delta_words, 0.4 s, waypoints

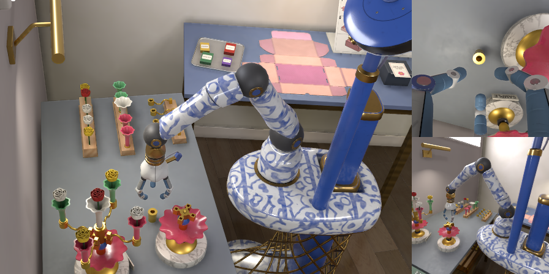R -41 1340 1176, 0 100 0, 13 0 -99, 47, tips 0 -32 147, 28 16 146, -27 16 146. Base. Camera 1489, 7 68 73, 100 -10 0

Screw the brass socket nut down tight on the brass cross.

R down 111 away 4 ccw 8 open 1t500500500i500500500m500500500 B500500500
